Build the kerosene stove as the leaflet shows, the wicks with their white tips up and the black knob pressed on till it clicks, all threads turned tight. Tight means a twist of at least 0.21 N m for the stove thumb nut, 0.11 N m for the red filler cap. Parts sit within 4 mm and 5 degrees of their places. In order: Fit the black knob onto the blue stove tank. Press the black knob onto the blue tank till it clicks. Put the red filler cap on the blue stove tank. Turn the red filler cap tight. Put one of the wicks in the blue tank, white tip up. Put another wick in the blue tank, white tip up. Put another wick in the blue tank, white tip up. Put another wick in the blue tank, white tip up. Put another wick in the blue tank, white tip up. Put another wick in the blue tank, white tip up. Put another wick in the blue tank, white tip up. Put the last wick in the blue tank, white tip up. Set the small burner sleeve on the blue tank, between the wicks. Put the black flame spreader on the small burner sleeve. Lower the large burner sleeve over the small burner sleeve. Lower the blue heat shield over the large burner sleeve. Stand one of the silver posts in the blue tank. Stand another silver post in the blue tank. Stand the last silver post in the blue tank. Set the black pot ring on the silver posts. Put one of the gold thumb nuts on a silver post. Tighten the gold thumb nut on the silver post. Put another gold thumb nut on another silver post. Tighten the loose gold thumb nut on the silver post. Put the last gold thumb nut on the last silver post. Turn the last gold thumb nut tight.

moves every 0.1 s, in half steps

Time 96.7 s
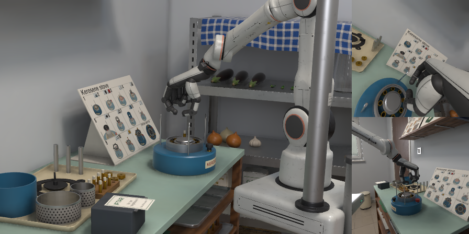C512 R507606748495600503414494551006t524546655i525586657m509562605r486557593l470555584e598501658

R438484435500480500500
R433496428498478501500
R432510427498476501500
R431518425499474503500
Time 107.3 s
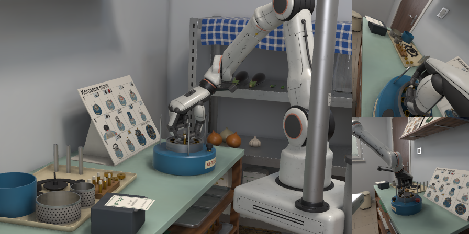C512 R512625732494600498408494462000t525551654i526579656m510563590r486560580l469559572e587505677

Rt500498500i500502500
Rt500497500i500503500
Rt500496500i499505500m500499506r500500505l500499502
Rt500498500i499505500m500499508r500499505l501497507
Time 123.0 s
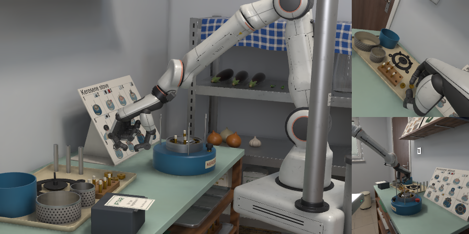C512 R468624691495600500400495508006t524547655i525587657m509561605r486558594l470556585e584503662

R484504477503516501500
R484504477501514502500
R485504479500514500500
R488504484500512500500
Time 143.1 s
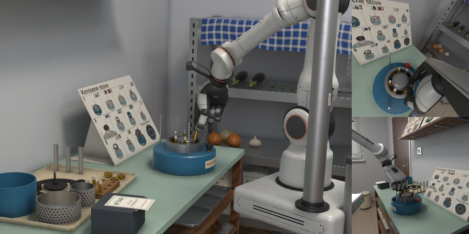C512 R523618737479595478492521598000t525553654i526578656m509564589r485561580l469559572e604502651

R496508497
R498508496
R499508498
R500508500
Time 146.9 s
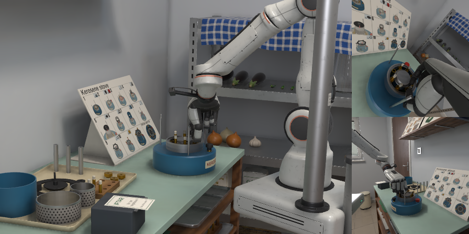C512 R521625735499600506495494600006t524546655i525586657m509561603r486558588l469556581e600501656

Rm500501503r500500503
Rr500500503l501500502
Rr500500503l500500501
hold
hold
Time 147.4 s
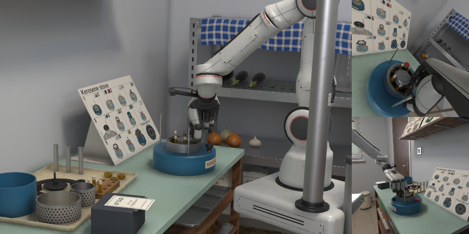C512 R521625735499600506495494600007t525546655i525587657m509562605r486557593l469556584e600501656

R502482499r500500501
R500462500
R499440498500494500500
R495426494497488499500
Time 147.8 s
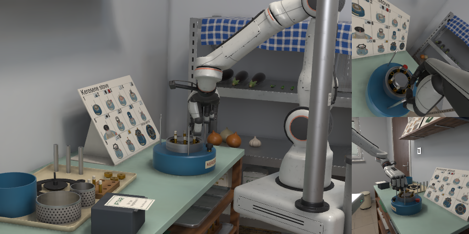C512 R521618735499600507493493600007t525547655i525587657m509562605r486557594l469555584e604502653

R488418488497486499500
R478420482500484500500
R469434473500482500500
R461446466498482501500
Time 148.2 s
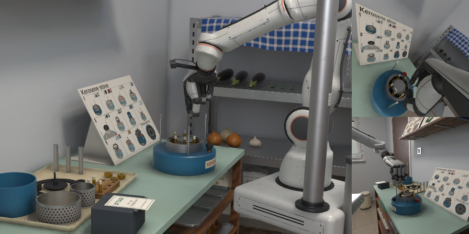C512 R516601731499600507482493598007t525547655i525587657m509562605r486557594l469555584e613503648

R450468458497482499500
R439482450497480499500
R429500443498476501500
R426512436498474501500
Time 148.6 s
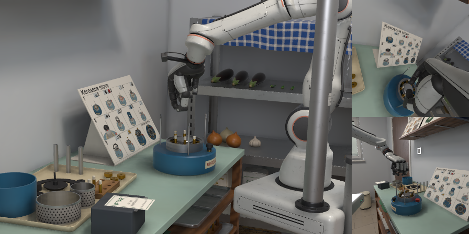C512 R503596720498600506467494594007t525547655i525587657m509562605r486557594l469555584e612502651

R425526435498472501500
R424532437499472503500
R425540439497472504500
R427544438497470504500
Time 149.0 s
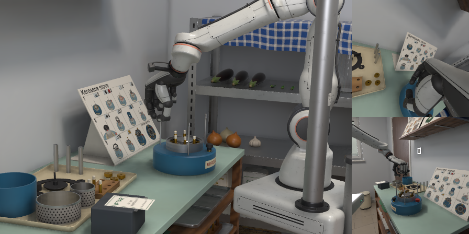C512 R486603706498600506448494585007t525547655i525587657m509562605r486557594l469555584e603501655

R427546438499470503500
R428546440499472503500
R431546443497474504500
R429548439497472504500
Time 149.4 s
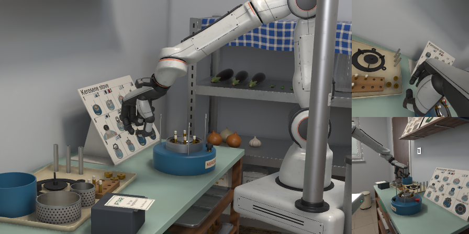C512 R470613692497600505431494572007t525547655i525587657m509562605r486557594l469555584e589502657

R430546441497474504500
R428548440497474504500
R429546442499476503500
R431546443499478503500
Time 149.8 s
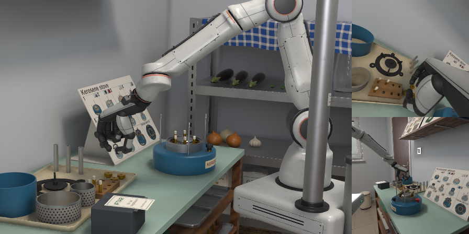C512 R454624679496600504418495558007t525547655i525587657m509562605r486557594l469555584e574505657

R441544449497480504500
R454542461497484504500
R469536473499490503500
R485528487499494503500
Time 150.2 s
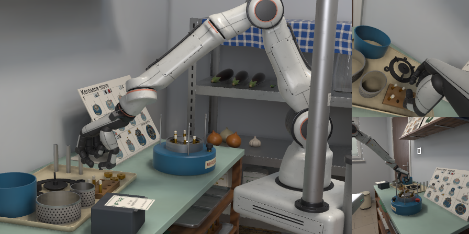C512 R443633669496600503412495548007t525547655i525587657m509562605r486557594l469555584e562510656

R496514496
hold
hold
hold
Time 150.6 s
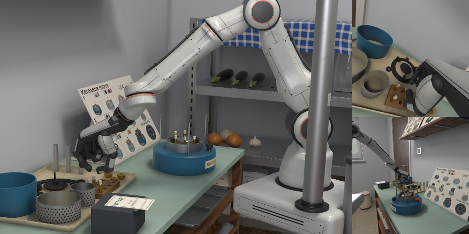C512 R442635669495600503412495546007t525547655i525587657m509562605r486557594l469555584e561511656

R498512501
R496526500501500502500
R497532499
R502526499
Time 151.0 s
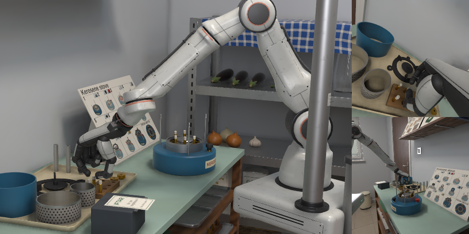C512 R441640668495600503412494546007t525547655i525587657m509562605r486557594l469555584e557512656

R503514501
hold
hold
hold
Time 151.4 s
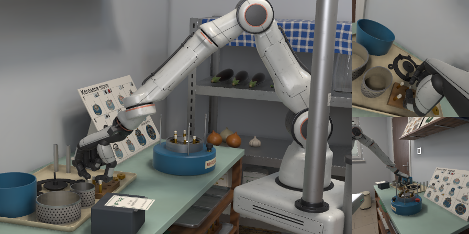C512 R442642668495600503412494546007t525547655i525587657m509562605r486557594l469555584e556513656

hold
R502498499t500503500i500497500
R502500499t500505500i501495500
Ri501495500
Rt500503500i501495500
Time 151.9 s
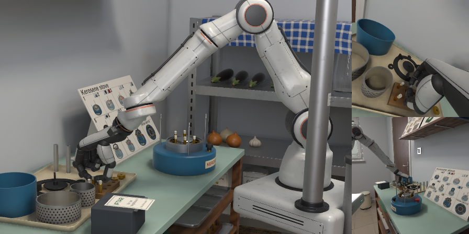C512 R441642668495600503412494546000t525551655i526582657m509562605r486557594l469555584e556513656

Rt500503500i500495500
Ri500495500
Rt500500499i500499499
Rt501502498i501497497m500500498r500500498l501500499
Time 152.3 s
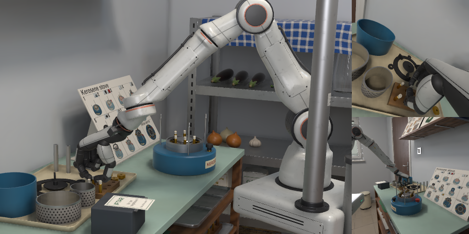C512 R441642668495600503412494546000t524551655i526579657m509562605r486557594l469555584e556513656

Rt501505497i501494496m500499495r500500496l501501496
Rt501507497r500500496
Ri501494497m500500495r500500496l501501496
Rm500500495r500500496l501501497
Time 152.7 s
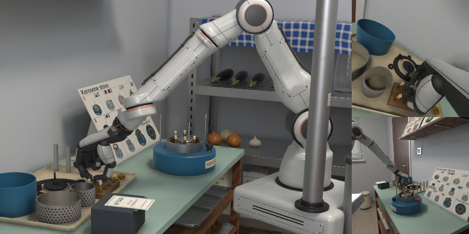C512 R441642668495600503412494546000t525552654i526578656m509562599r486557588l470557580e556513656

R501496502r500501496l501501497
R502482499t501507497m500500496r500501496l500501497
R503462501m500500496r500501496l500501497
R511442508500498500500
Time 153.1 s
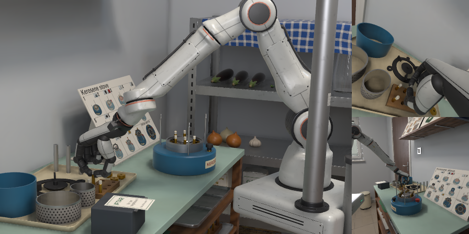C512 R442637669494600503411494546000t525553654i526578656m509562594r486558584l470558575e558512656

R523432520m500500496r499501496l500501497
R543434537497496499500
R556446550495492498500m500501497r499501497l500501498
R558462554494490496500
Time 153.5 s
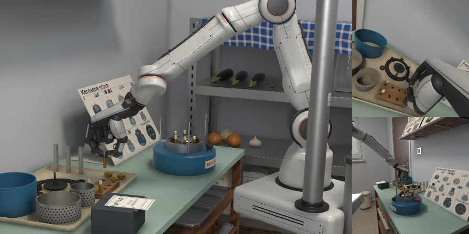C512 R451624677494600501410494542000t525553654i526578656m510562590r486559580l469559573e572506658

R551474548493490495500m500502499r500502499
R546482542493490495500
R546484542494490496500
R546486542494490496500
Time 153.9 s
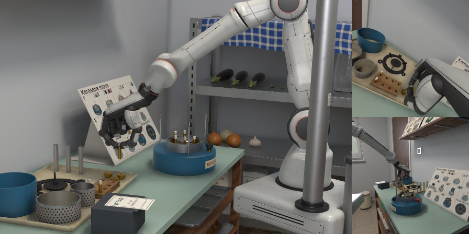C512 R461620687497600496407498536000t525553654i526578656m510564589r486561580l469560573e581504660

R543486541494490496500
R544486543494490496500
R548486548493488495500
R553484552493486495500
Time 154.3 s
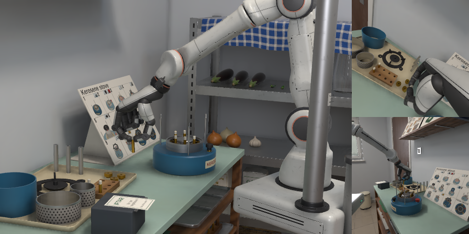C512 R471617697500600491404503528000t525553654i526578656m510564589r486561580l469560573e587503661

R557482556493484495500
R566480565492482493500
R571478572491480491500
R573478575490480489500
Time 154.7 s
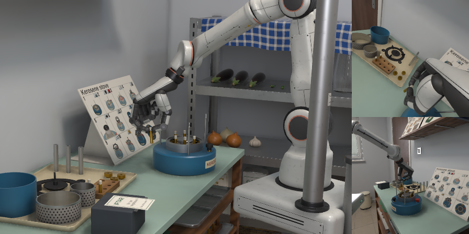C512 R485613711506599486401508514000t525553654i526578656m510564589r486561580l469560573e589502663

R576478576490482489500
R576480576492482488500
R575482574494482487500
R575482574494484487500
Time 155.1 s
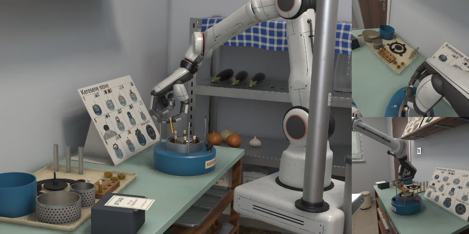C512 R502608727514597482401515501000t525553654i526578656m510564589r486561580l469560573e588503669

R577490574495486489500
R577500574495488489500
R569514566496490491500
R554534551
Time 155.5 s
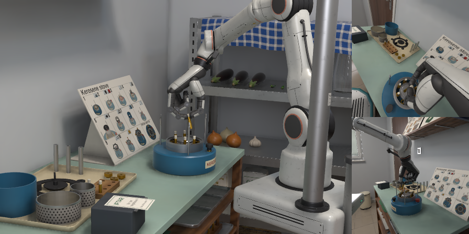C512 R517609742520596480402519493000t525553654i526578656m510564589r486561580l469560573e586505678

R537544533
R518540513
R506528504
hold
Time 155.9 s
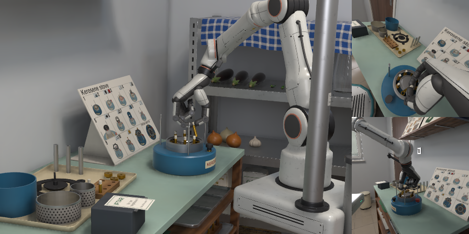C512 R521617745521595479402520492000t525553654i526578656m510564589r486561580l469560573e585507683

hold
R502498499
hold
R504500498
R506504499
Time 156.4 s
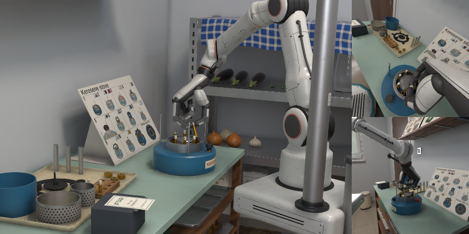C512 R521617745522596480402520492000t525553654i526578656m510564589r486561580l469560573e585507683

R507508501
R507508501
R504508500
R502508499
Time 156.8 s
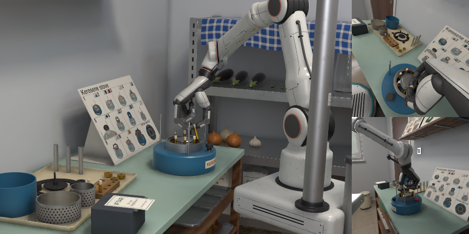C512 R522619745522596480402520492000t525553654i526578656m510564589r486561580l469560573e585507684

R501508497
R501506497502500499500
R500504500503500501500
R500504500505500506500
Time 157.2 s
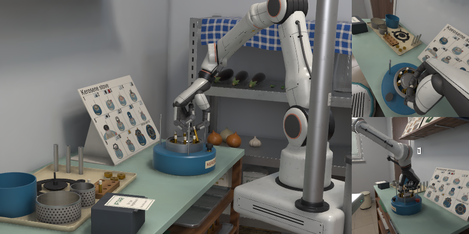C512 R521621745522596481402521492000t525553654i526578656m510564589r486561580l469560573e584507684

R505502497509502513500
R511498495514502520500
R513498491516502523500
R513502491518502522500
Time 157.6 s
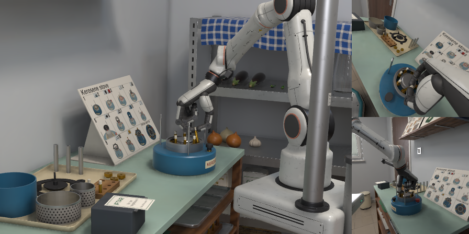C512 R522621745509599489400508495000t525553654i526578656m510564589r486561580l469560573e589505677

R512504492516500523500
R512506492515500522500
R509508496509502513500
R503510496503500505500
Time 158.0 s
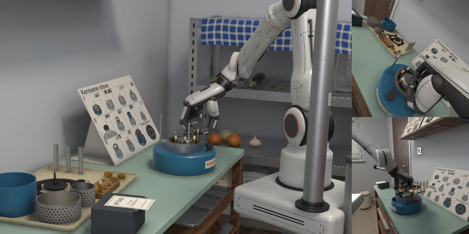C512 R524623744494600500400494496000t525553654i526578656m510564589r486561580l469560573e593503671

R500512500
R500512500
R502498499
R500494500
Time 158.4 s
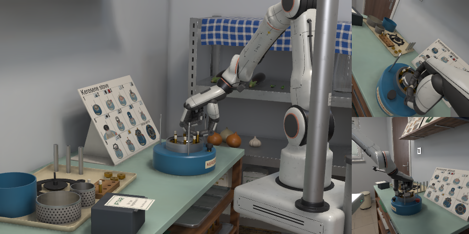C512 R524625744494600500400494495000t525553654i526578656m510564589r486561580l469560573e593503672

hold
hold
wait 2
Ri501495498
Rt500503499i500498499
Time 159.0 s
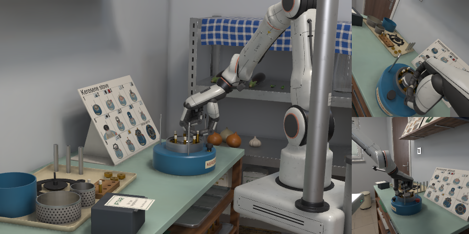C512 R524624744494600500400494495000t525553654i526578656m510564589r486561580l469560573e593503672

R500500500t500499500i500501500
hold
Rt500498500i500502500
R502500499t500498500i500502500
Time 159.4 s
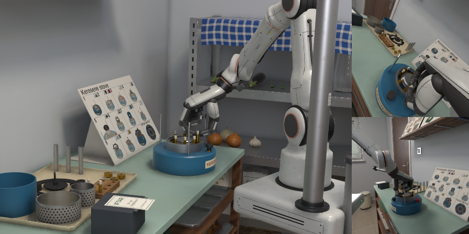C512 R524624744494600500400494495000t525551654i526580656m510564589r486561580l469560573e593503672

Rt500495500i499505500m500500501r500500501l500500501
Ri499506500m500499507r500497504l500500504
Rt500498500m500497510r500497509l501497507
Rm499498511r500499506l501498504
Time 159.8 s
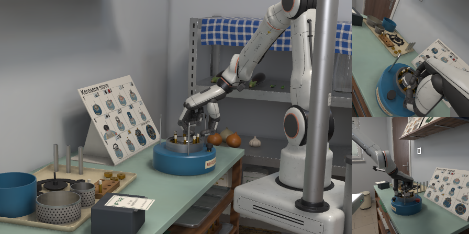C512 R524624744494600500400494495006t525547654i525586656m509562598r486558586l469558578e593503672

Rm499500508r500499503l501497506
Rm500500503r500500503l501498504
Rm500500503l501498504
Rr500500503l501500503
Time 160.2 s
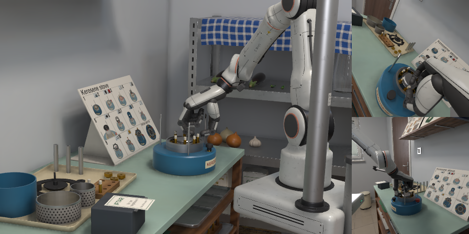C512 R524624744494600499400494495006t525547654i525587656m509561604r486557590l470555583e593503672

Rr500500503
Rm500501501r500500503
hold
hold
R502482499r500500501
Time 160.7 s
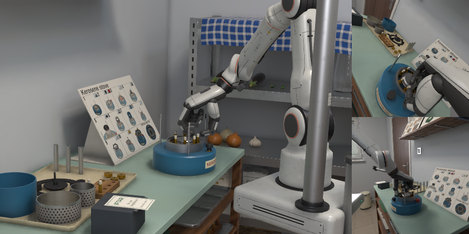C512 R524624744494600500400494495006t525547654i525587656m509562605r486557593l470556585e593503672

R499464498
R485462492
R466472481500496500500
R444484468500494500500
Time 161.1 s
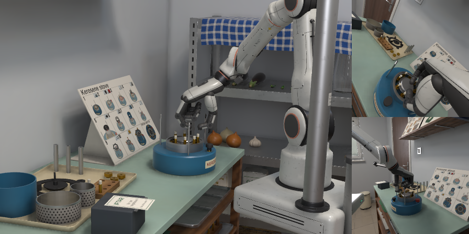C512 R520617742494600500400494494006t525547654i525587656m509562605r486557594l470556585e594503668

R425496457500492500500
R414506449500490500500
R412510443501490502500
R410510440499490503500
